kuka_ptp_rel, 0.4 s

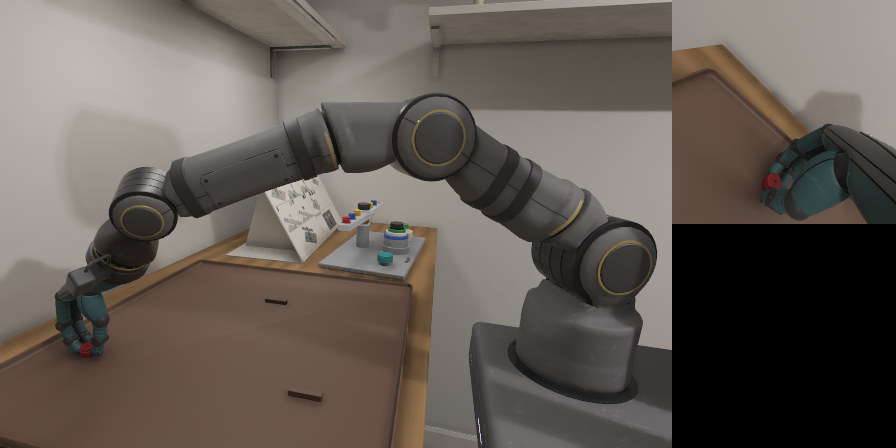R joints -21 51 0 59 -25 38 42, 658 196 19, 0 0 -100, 100 -9 0, 10, tips 13 26 104, 20 50 105, 5 47 105. Torso joints 475. Base. Camera 248 519 283, 26 -94 -23, -96 -27 3

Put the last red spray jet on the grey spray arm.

PTP_REL {A1 1.63, A2 -4.22, A3 0.82, A4 2.43, A5 0.93, A6 1.28, A7 -2.37}
GRIP(0.0)
SET_thumb({thumb_x -0.4, thumb_y 2.4, thumb_z -0.3})
SET_index({index_x 0.4, index_y -2.1, index_z -0.4})
SET_middle({middle_x 0.1, middle_y -2.1, middle_z -0.6})
